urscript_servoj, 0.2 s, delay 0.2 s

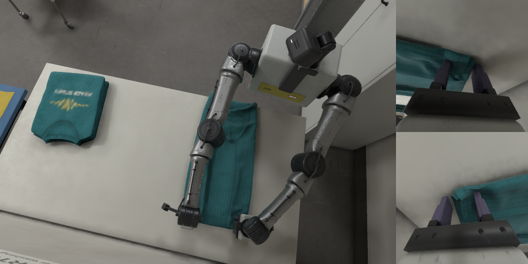R joints 85 5 -72 15 72 -91 -90, 740 -220 16, -1 -1 -100, -99 -16 1, 46. L joints 85 -7 -78 23 87 -85 -52, 705 -7 18, -2 -19 -98, 99 16 -5, 47. Torso joints 143. Base. Camera 755 -215 1138, -33 -8 -94, -33 94 3
servoj([1.4884, 0.0896, -1.2602, 0.2534, 1.2532, -1.5799, -1.5788]) # right
rq_move(129) # right
servoj([1.4804, -0.1203, -1.3641, 0.3982, 1.5142, -1.4920, -0.9068]) # left
rq_move(127) # left
set_torso([0.143])
set_base([0.000, 0.000, 0.0000])

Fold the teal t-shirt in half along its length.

servoj([1.4725, 0.1260, -1.2595, 0.3372, 1.2531, -1.5915, -1.5276]) # right
rq_move(170) # right
servoj([1.4725, -0.0898, -1.3658, 0.4683, 1.5114, -1.4927, -0.8675]) # left
rq_move(168) # left
set_base([0.000, 0.000, -0.0005])
